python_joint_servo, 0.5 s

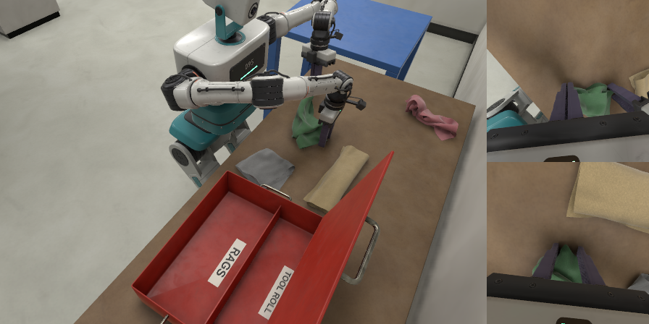R joints 111 -7 -114 74 119 -72 68, 442 85 12, 0 0 -100, 8 -100 0, 43. L joints 101 71 -76 140 107 -93 -36, 307 224 96, 13 -13 -98, 94 -29 16, 2. Torso joints 286. Base. Camera 704 -803 904, -38 53 -76, 81 59 1
right.servo_j([1.939, -0.124, -1.987, 1.295, 2.072, -1.261, 1.186])
right.gripper.move(0.043)
left.servo_j([1.759, 1.240, -1.320, 2.449, 1.861, -1.630, -0.633])
left.gripper.move(0.002)
torso.move(0.286)
base.move(0.000, 0.000, 0.000)

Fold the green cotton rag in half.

right.servo_j([1.937, -0.125, -1.988, 1.295, 2.071, -1.260, 1.186])
right.gripper.move(0.019)
left.servo_j([1.759, 1.240, -1.320, 2.447, 1.862, -1.631, -0.633])
left.gripper.move(0.001)
